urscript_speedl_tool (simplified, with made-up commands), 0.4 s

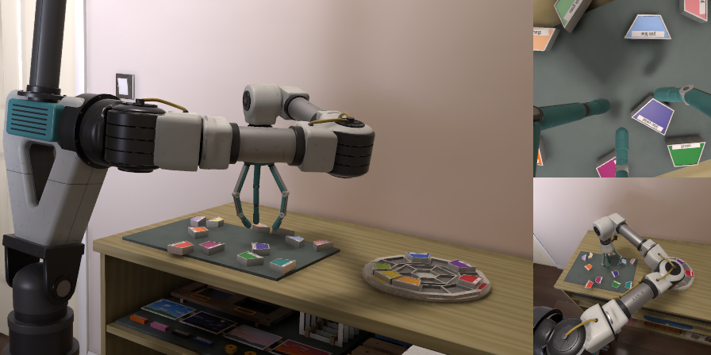R -6 424 1592, 1 100 0, 7 0 -100, 48, tips 0 -22 199, 41 23 200, -19 11 200. Base. Camera 494, 1 19 98, 100 -4 0

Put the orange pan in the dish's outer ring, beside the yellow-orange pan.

speedl(in_tool([-0.205, -0.146, 0.025, 0.00, -0.01, 0.33]), a=5)
rq_move(185)
set_thumb([0.000, 0.000, 0.000])
set_index([0.000, 0.000, 0.000])
set_middle([0.000, 0.000, 0.000])
set_base([0.000, 0.000, 0.000])
